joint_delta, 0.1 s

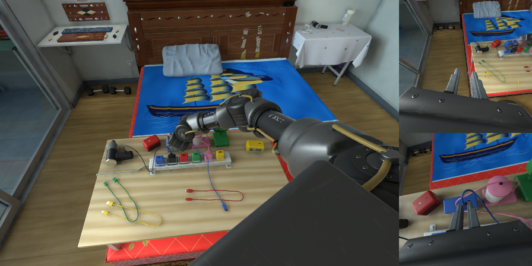R joints 64 27 -105 66 -32 -47 -37, 675 -318 871, 60 -29 -75, -44 -90 0, 11. L joints 97 70 -116 117 -20 -13 78, 573 327 1147, 65 -44 -62, -66 -72 -19, 25. Torso joints 906. Base. Head -35 48. Camera 115 -45 1601, 55 -38 -74, -57 -82 0

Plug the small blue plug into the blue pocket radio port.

R496492486457531528479489 B500500500
